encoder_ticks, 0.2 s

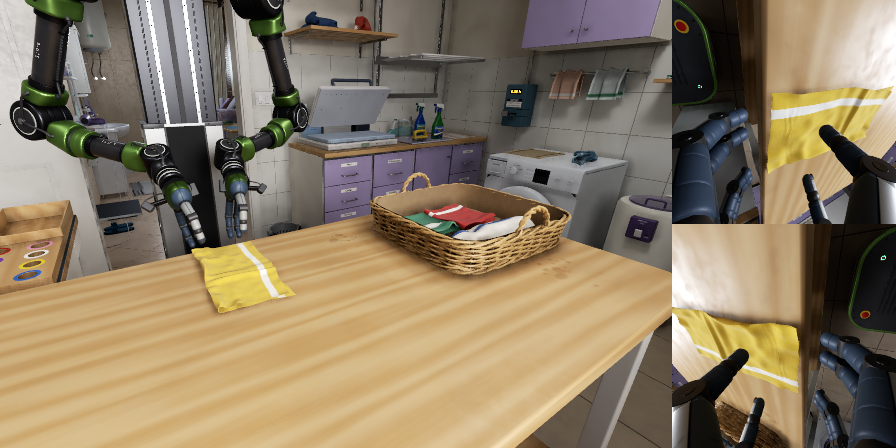R joints -47 -35 114 -66 -38 -92, 340 -72 918, 43 19 -88, -90 0 -44, 79, tips 0 -48 145, 12 48 146, -12 47 146. L joints -58 -29 112 -66 -51 -91, 340 30 920, 44 -16 -89, 90 0 44, 78, tips 0 48 145, 12 -47 146, -12 -47 146. Torso joints 773. Base. Camera 1187 -195 1263, -79 49 -36, 53 85 0
1516,1652,3347,1302,1614,999,79,0,-48,145,12,48,146,-12,47,146,1392,1717,3317,1296,1472,1015,78,0,48,145,12,-47,146,-12,-47,146,773,0,0,2048

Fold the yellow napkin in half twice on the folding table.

1536,1670,3329,1350,1629,957,78,0,-49,145,12,47,146,-12,47,146,1433,1726,3302,1335,1507,977,78,0,49,145,12,-47,146,-12,-47,146,773,0,0,2048
